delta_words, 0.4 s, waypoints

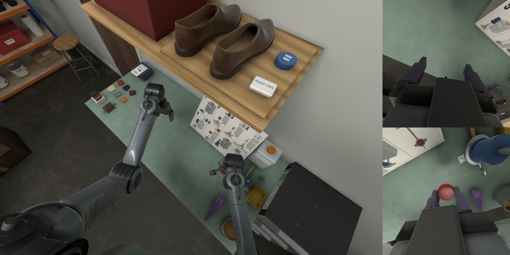R 181 845 144, 0 100 0, 53 -1 -85, 40. L -157 726 423, 0 100 0, 93 0 -37, 94. Base. Camera 934, 0 90 44, 100 0 0

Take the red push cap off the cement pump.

R left 45 down 67 away 23 cw 15 close 10 L right 0 B500500500
